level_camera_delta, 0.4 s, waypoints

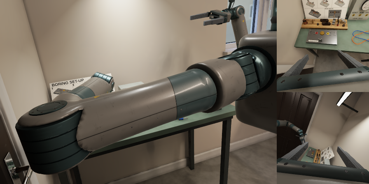R 350 -16 1136, -96 7 -27, -28 -28 92, 128. L -216 380 731, -28 84 47, 85 0 52, 128. Base. Camera 546, -3 32 95, 99 10 0

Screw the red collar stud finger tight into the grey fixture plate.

R500500499500500500500 B587521455
